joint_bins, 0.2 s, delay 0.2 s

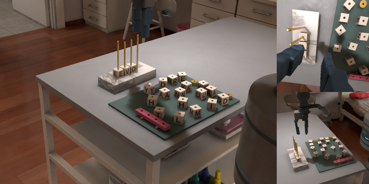R joints -3 45 85 0 50 -84, 654 23 212, 1 1 -100, -100 5 -1, 36. Torso joints 220. Base. Camera -387 827 679, 70 -53 -47, -59 -81 2

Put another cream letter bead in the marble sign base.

123 117 160 129 108 161 101 128 128 128 128
